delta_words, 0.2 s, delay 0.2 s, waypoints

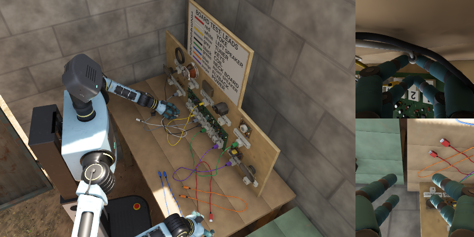R 97 1112 425, 48 82 31, -54 0 84, 50, tips 19 -33 131, 19 33 131, -19 33 131, -19 -33 131. L -13 1290 1187, 85 53 1, -1 0 100, 8, tips 18 9 131, 19 -15 131, -19 -7 132, -19 4 132. Base. Camera 1318, 0 75 66, 100 0 0

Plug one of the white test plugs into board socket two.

R right 1 away 1 tipaway 0 open 1t500500501i500500500m500501500r500500500 L left 7 up 2 near 2 tipaway 0 close 8t500496498i500510497m500511495r500489494 B500500500
